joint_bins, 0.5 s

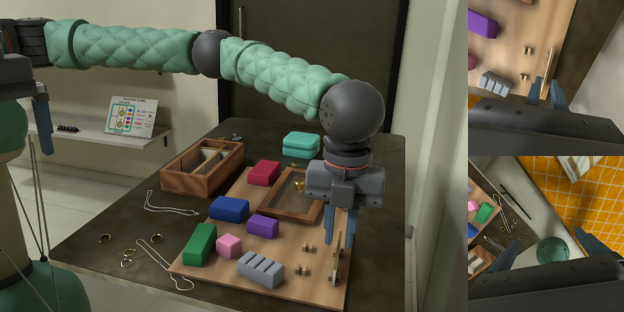R joints 100 33 -86 100 99 -98 67, 772 -68 247, 0 0 -100, 0 -100 0, 110. L joints 90 31 -91 54 90 -88 141, 1038 319 70, 0 0 -100, 89 46 0, 20. Torso joints 493. Camera 1320 -184 441, -67 64 -38, 70 72 -1

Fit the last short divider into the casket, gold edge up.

128 128 128 128 128 128 128 255 122 128 129 127 125 132 128 45 128
